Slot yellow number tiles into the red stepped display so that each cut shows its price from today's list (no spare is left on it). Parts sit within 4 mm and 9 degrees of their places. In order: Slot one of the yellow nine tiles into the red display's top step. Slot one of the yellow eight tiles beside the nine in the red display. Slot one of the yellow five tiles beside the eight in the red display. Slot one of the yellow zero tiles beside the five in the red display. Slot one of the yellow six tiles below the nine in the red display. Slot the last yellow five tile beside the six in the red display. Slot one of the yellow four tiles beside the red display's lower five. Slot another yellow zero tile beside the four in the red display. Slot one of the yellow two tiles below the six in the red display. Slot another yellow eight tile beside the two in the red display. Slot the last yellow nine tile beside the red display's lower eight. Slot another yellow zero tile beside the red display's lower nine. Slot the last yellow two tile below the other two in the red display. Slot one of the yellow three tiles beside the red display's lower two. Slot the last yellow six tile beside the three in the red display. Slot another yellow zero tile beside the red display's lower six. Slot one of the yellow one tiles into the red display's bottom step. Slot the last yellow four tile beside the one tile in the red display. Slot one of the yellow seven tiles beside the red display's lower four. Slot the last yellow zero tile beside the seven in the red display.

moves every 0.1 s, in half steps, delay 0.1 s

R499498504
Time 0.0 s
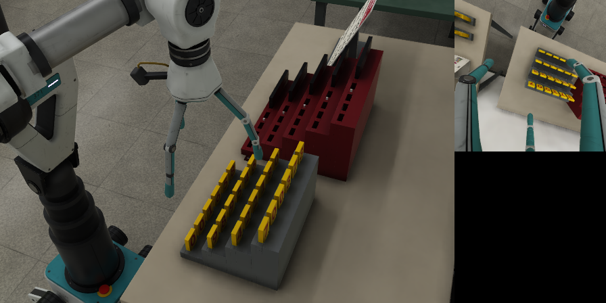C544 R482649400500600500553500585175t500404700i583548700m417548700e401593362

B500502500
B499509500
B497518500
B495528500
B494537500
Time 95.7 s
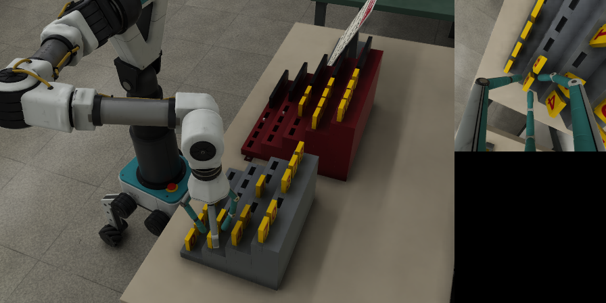C544 R482723413500600501592500461040t500473700i523513700m477513700e393638435

hold
hold
Rt500505500i495497500m505497500
Rt500503501
Rt500503501i495497500m505497500
Rt500504501i495497500m505497500
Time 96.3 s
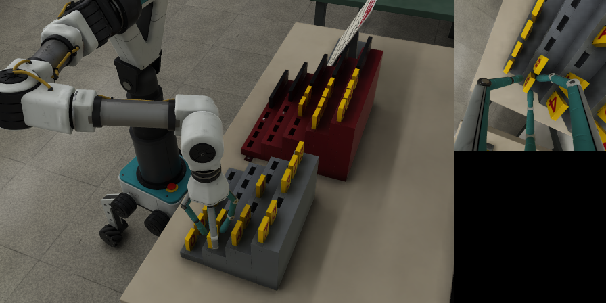C544 R482724413500600500592500461032t500477700i519511700m481511700e392638434

Rt500505500m505497500
Rt500506500
Rt500507499i499499500
Rt500507499
Rt500507499
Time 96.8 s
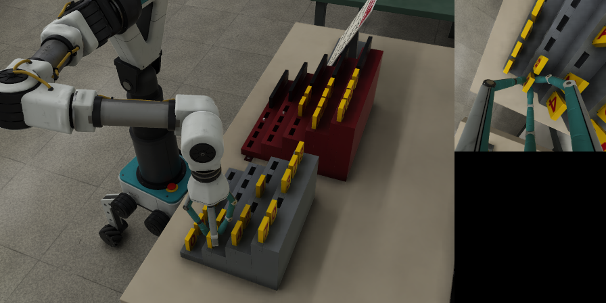C544 R482724413500600500592500461018t500485701i514508700m487508700e393638434

Rt500507499i499499500
Rt500508498m500498499
Rt500509497i498497499m500497499
Rt500510496i498495498m500495498
Ri498493498m500493498
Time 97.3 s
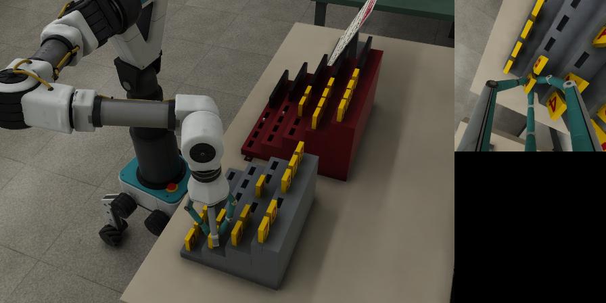C544 R482724413500600500592500461016t500489700i514510700m486510700e393638434

R500490502i498491498m500492498
R500478502
R500458502
R498434502
R501408506
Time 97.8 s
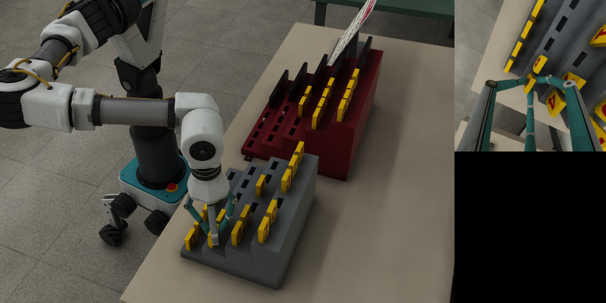C544 R482722413500600500592500461016t500489700i513509699m486508699e392638435

R504382511e501462508
R518374531
R534382561
R551410590
R566444612
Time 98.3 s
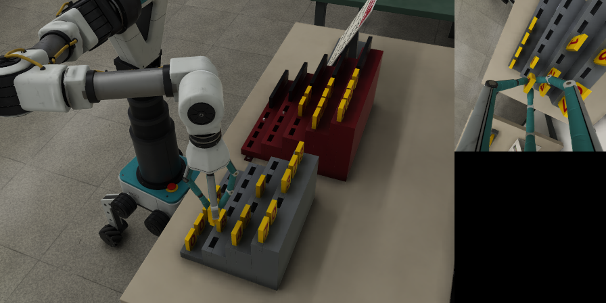C544 R484701416501600500592499461016t500489700i513509699m486508699e393631436

R574474625e567462510
R577494630
R577506632
R577510632
R577514632500500500500e585476519
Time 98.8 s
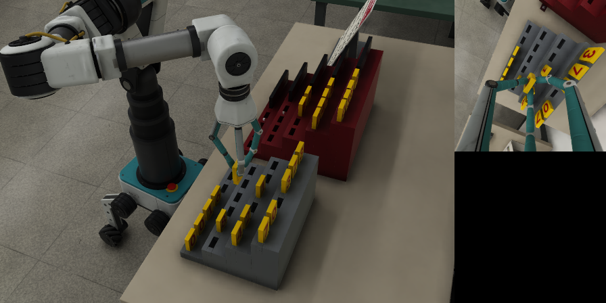C544 R498695440500600500592500461016t500489700i513509699m486508699e406623438

R577512632e594474525
R577514632e595472531
R577514632
R577514632
R577514632
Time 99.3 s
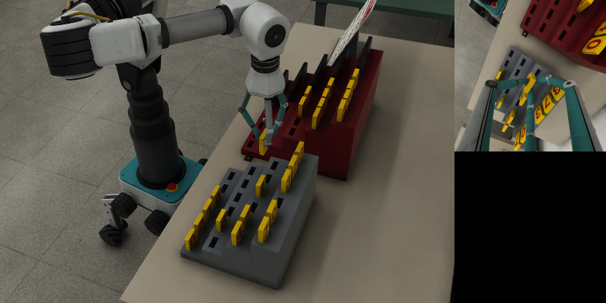C544 R514698466500600499592500461016t500489700i513509699m486508699e426617444

R577514632e603490550
R577516630e604490558
R574520623
R565524610
R551528588
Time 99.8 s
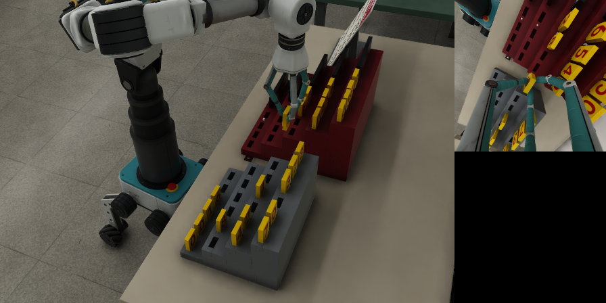C544 R530702491499600499592500461016t500489700i513509699m486508699e448614455

R534530563
R519526539
hold
hold
hold
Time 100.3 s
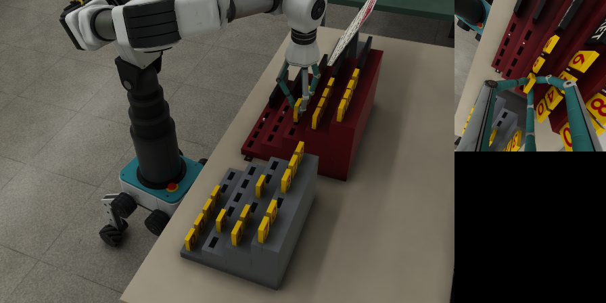C544 R537707504500600500592500461016t500489700i513509699m486508699e458617461

hold
R498504502
R499510504502498500500
R499516504
R499520504
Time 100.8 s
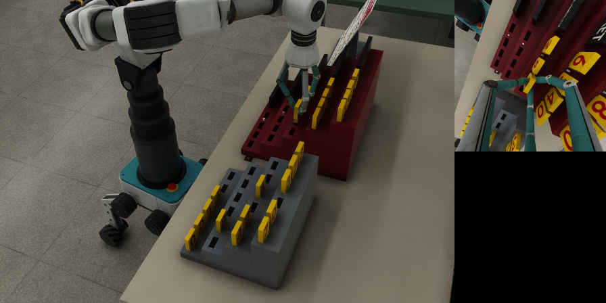C544 R537709504500600500592500461016t500489700i513509699m486508699e458618460

R501520504500498500500
R501520504e506508501
R501516504
R498514502
hold
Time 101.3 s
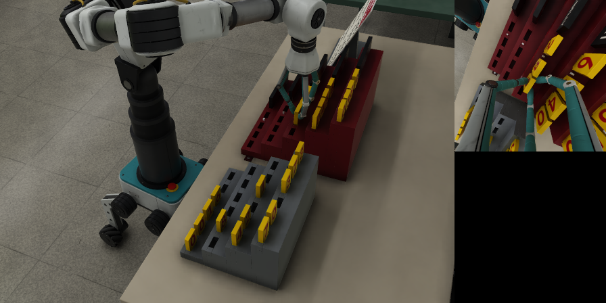C544 R538713504500600501593500462016t500489700i513509699m486508699e459619460

R498504502
hold
hold
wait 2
R500500502
hold
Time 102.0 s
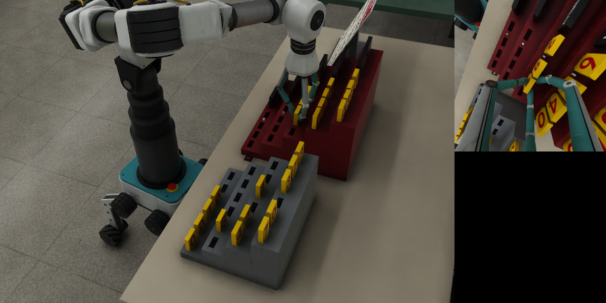C544 R537714504500600501593500462015t500489700i513508699m486508699e459620460

hold
R498502502t500501500i500499500m500500501
Rt500501500i500500501m501500500
R498500502t500499500i501500500m499500500
R500492502t500499500i502500500m498500500
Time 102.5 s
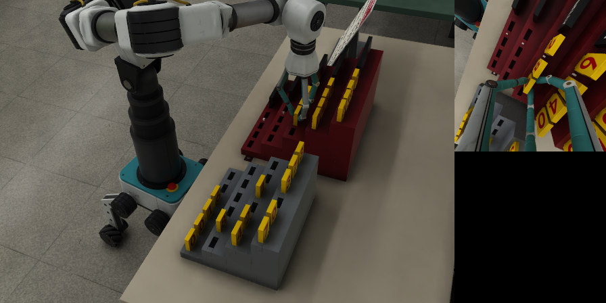C544 R537714504500600501593500462017t500488700i513509700m486509699e459620460

R500476502t500498500i503501500m497501500
R500456500t500498500i503501500m497501500
R495438485t500489499i507504500m492504500
R489424463t500488499i508504500m491505500
R481424432i505502500m495503501e451474477
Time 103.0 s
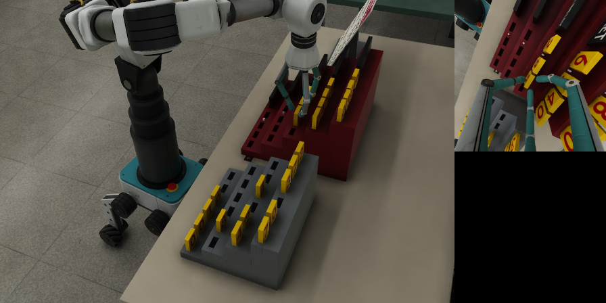C544 R537708503500600501593500462033t500479700i520512700m479512699e458618460

R474428405m499500500
R469440386498502500500m502499500
R467452376
R466462372e436506461
R466468370e438508465
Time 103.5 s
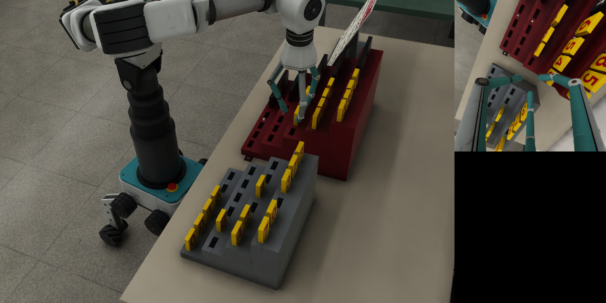C544 R532695482500600500592500462040t500473699i523513700m477513699e446615454

R466472370e443510468
R466474370e445514469
R465474368e452516472
R465476368e459514477
R465478368498502500500
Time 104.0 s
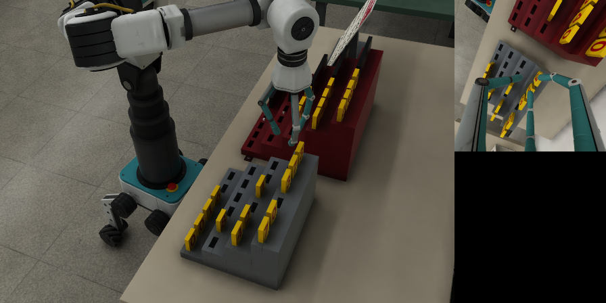C544 R525690455500600501592500462040t500473699i523513700m477513699e434616447

R465480368
R465486368
R465498368
R466518374e491528485
R468540382e494530487
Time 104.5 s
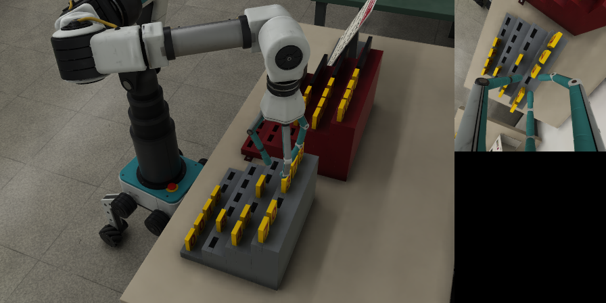C544 R519688428500600500592500461040t500473699i523513700m477513699e428620443

R475560409
R482570438
R490564467
R494552487
R498530498
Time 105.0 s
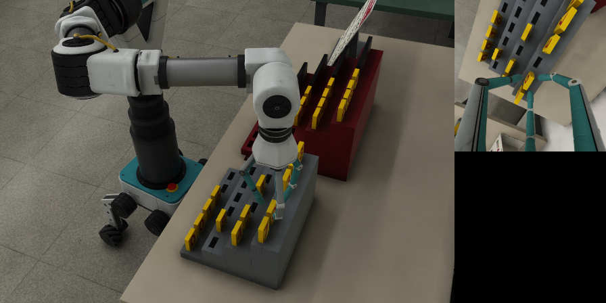C544 R515700412500600500592500461040t500473699i523513700m477513699e426626440

hold
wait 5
R499496504
R499494504
hold
hold
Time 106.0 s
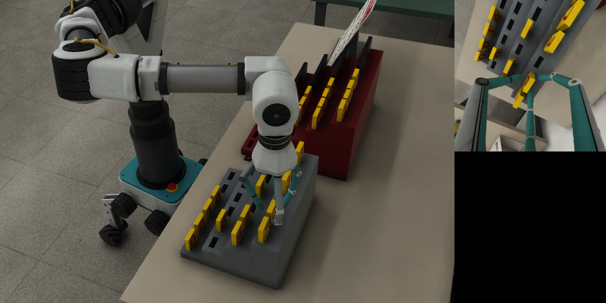C544 R515703412500600500592500461040t500473699i523513700m477513699e426628440

hold
hold
Rt500503502i495497501m504497501
hold
R498498502t500504501i495497500m505497500
Rt500506500i494496499m506497499
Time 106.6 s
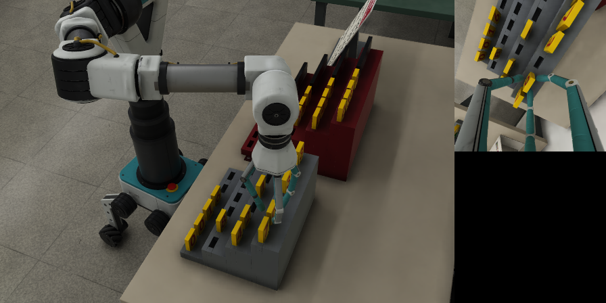C544 R515703412500600500592500461032t500476701i519511701m481511700e426628440

Rt500507499i495497499
Rt500507499
Rt500507499
Rt500506499
Rt500506499m501499500
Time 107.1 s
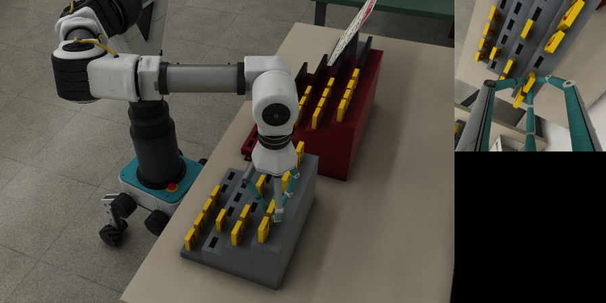C544 R515703412500600500592500461017t500486700i513508700m486509699e426628440

Rt500506499m501498500
Rt500506499i500498499m501497500
Rt500507499i500496499m502495500
Rt500508498i500495499m502494500
Rt500509497i500493499m503493499
R499490504i499492499m502492498
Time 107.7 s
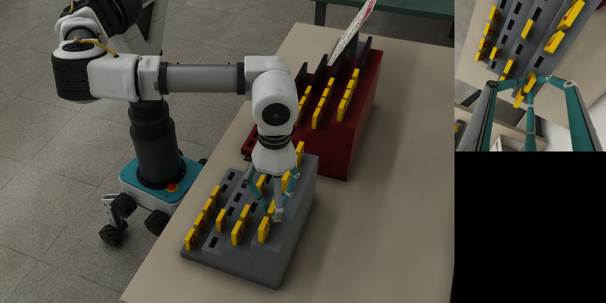C544 R514703412500600500592500461016t500489701i514509699m487509700e426628440

R499478504
R499456506
R501434508
R505414526e511464514
R512402555
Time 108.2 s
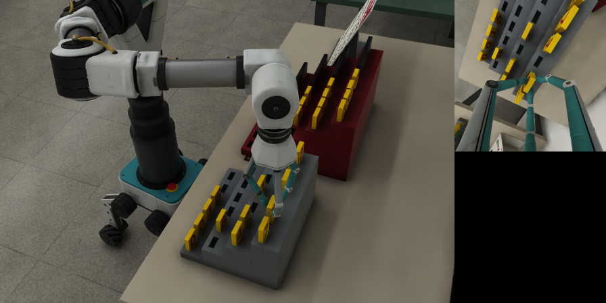C544 R515698412500600500592500461015t500488701i514507700m487508700e426627440

R518408588
R524430620
R528460637e517468517
R531484647e519474517
R534502650e528480517
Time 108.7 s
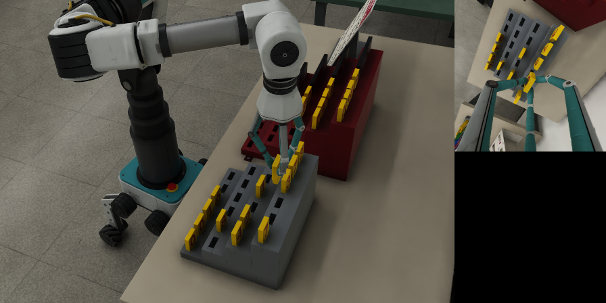C544 R518683429500600499592499461015t500488701i514507700m487508700e427618444

R532512651e530486517
R532518651e538488519
R532520651e547488524
R532524651e550488527
R532530649e556494528
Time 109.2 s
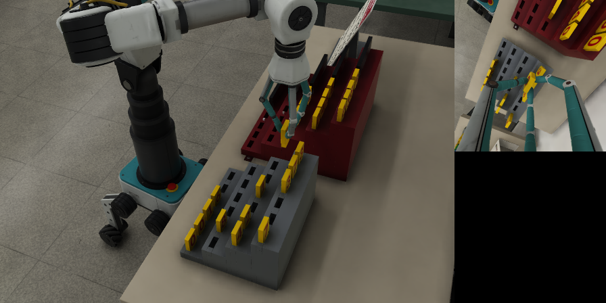C544 R525685458500600499592500461015t500488701i514507700m487508700e434614448

R531542643e558498530
R530558637e563504531
R524572618
R519582592
R512580563502500500500
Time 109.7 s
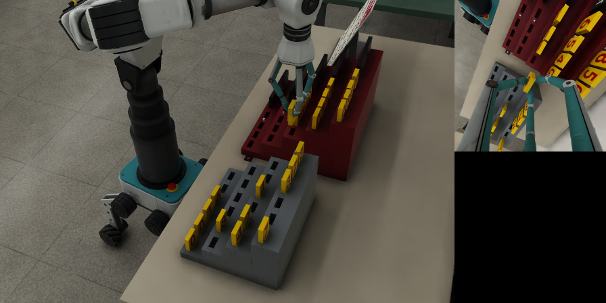C544 R532694486500600499592500461015t500488701i514507700m487508700e446612455

R507568535
R501548518
R499526508
hold
hold
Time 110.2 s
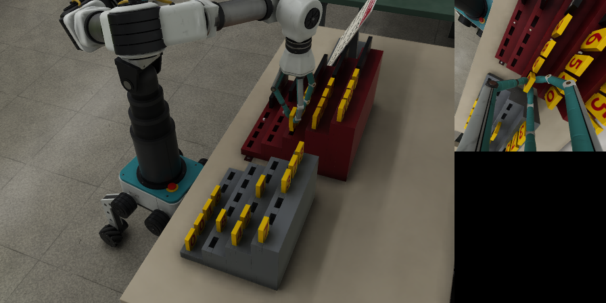C544 R533707494500600500592500461015t500488701i514507700m487508700e451617456

hold
hold
R498502502500502500500
R498506500500504500500
R498512500
R498516502
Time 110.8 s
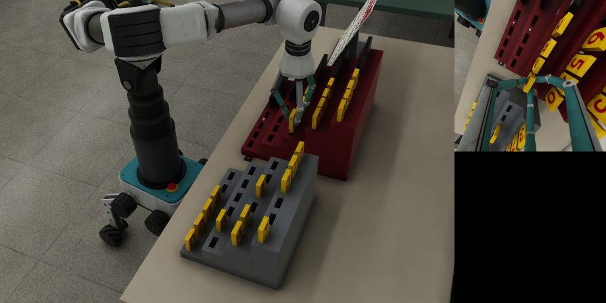C544 R533709494500600500592500460015t500488701i514507700m487508700e451618455

R498520502
R498520502
R498518502e502504500
R498514502e500504498
R499508504
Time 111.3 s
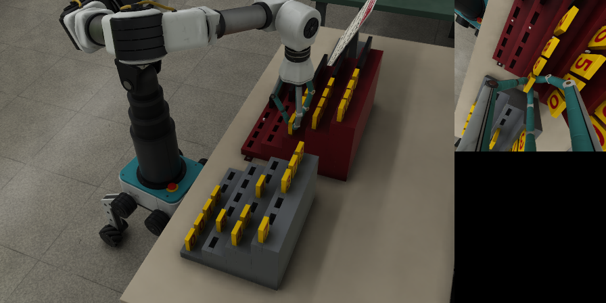C544 R533713493500600500591500459015t500488701i514507700m487508700e452620455

hold
hold
R500500502
hold
hold
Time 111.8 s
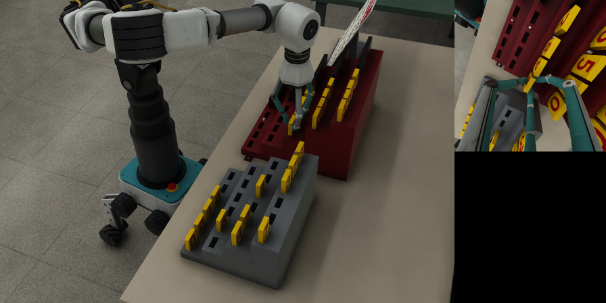C544 R533714494500600500591500459015t500488701i514507700m487508700e452620455

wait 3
R498500502
hold
hold
Rt500502499i499500500m499500500
R500502502t500499500i500499500m500500501
R500498502i501500500m499500500
R500492502t500499500i502500500m499500500
R498474502t500498500i503501500m498501500
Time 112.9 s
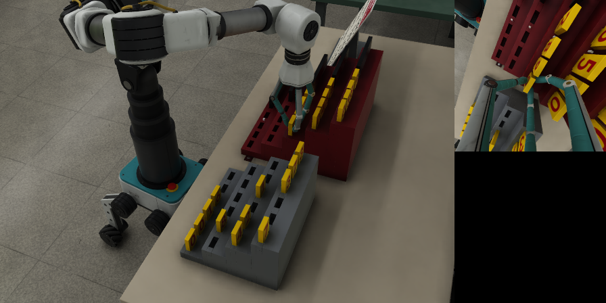C544 R533714494500600500591500459018t500486701i514508700m486509700e452620455

R498454500t500498500i503501500m497501500
R491436485t500491499i507504500m493503499
R483430463t500488499i509506500m491505499
R466444427t500491499i506504500m494503500e442486472
R454464395i501501500m498501500e423496459
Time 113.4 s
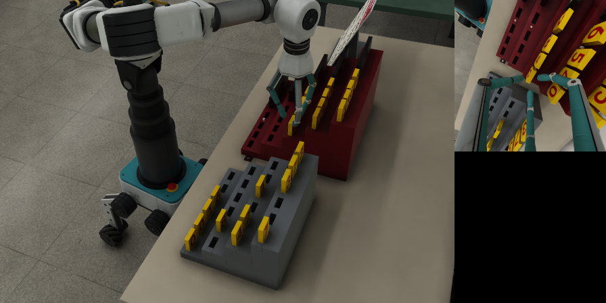C544 R532705490500600500591500459039t500475700i524514700m478513700e449617454

R444484374500498500500t500500499
R441496367t500501500
R438502365
R438502365e419528460
R438502365e423522468
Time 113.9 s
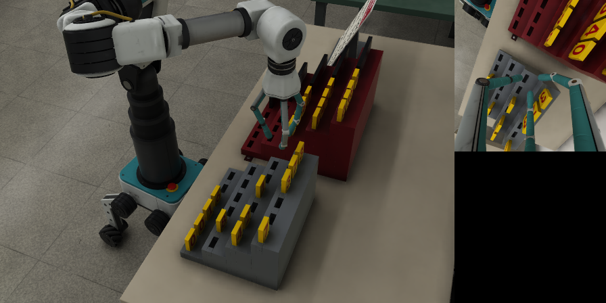C544 R521702464501600501592500460040t500474700i523513700m477513700e433619445

R438500365
R440500365498498500500
R440502365
R438508365e445532480
R441514371e452528484
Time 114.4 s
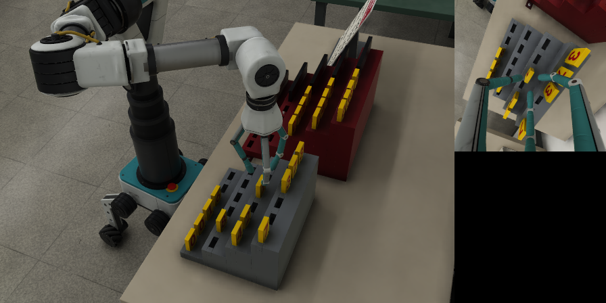C544 R509703437500600501592500461040t500474700i523513700m477513700e417624439

R452532393e465526488
R463548421
R477554455
R490546481
R497528496
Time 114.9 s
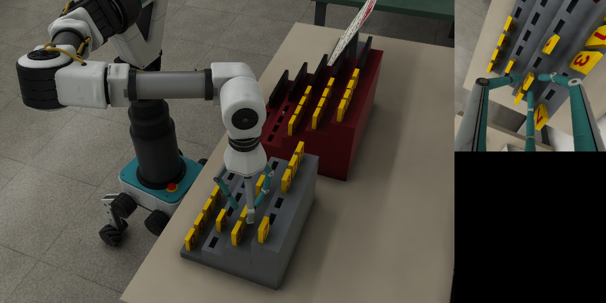C544 R501711418500600501592500461040t500474700i523513700m477513700e410629436

R498514502
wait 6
R501496504
hold
hold
Rt500503501i495497500m505497500
hold
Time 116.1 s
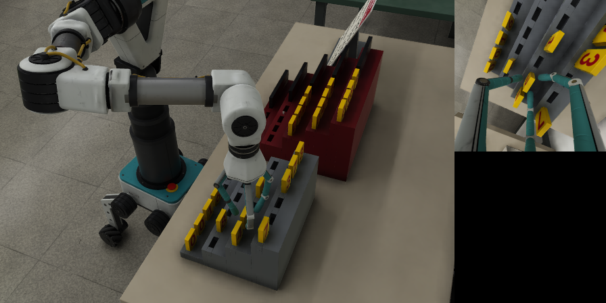C544 R501714418500600500592500461040t500474700i523513700m477513700e410631436

Rt500504501i495497500m505497500
Rt500505500i495497500m505497500
Rt500506500i495497500m505497500
Rt500506500m503498500
Rt500506500
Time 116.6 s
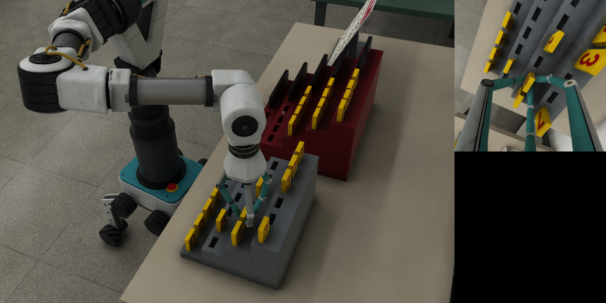C544 R501714418500600500592500461022t500481701i515509700m485509700e410631436

Rt500507499
Rt500508498
Rt500509498
Rt500510497i500498499m500498500
Rt500510496i500496498m501496499
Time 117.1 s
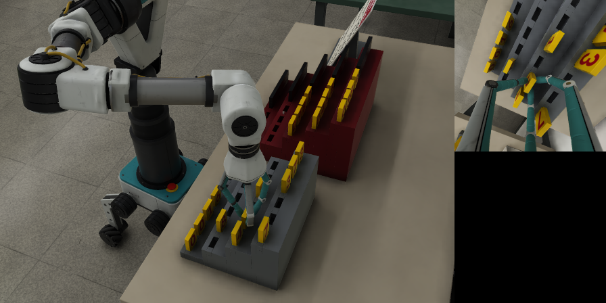C544 R501714418500600500592500461016t500489700i513510700m486510700e410631436

Rt500509497i499493498m501493499
Ri499491498m501491498
R498490502i498491499m502491498
R499478504
R499458504
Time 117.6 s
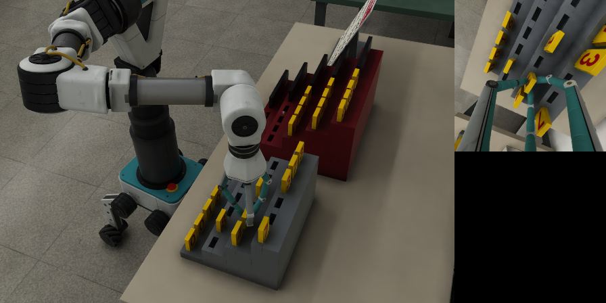C544 R501714418500600500592500461016t500489700i514509699m487509700e410631436

R499436508
R504416524
R513402550e512462512
R521408581e517456515
R531426610e524454518
